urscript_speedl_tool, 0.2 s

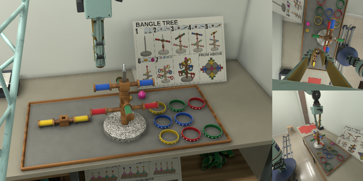R -120 552 989, 0 100 0, 21 0 -98, 28. Camera 1642, 1 57 82, 100 -1 0

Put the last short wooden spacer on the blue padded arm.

speedl(in_tool([0.133, 0.132, -0.142, 0.06, 0.02, 0.06]), a=5)
rq_move(226)
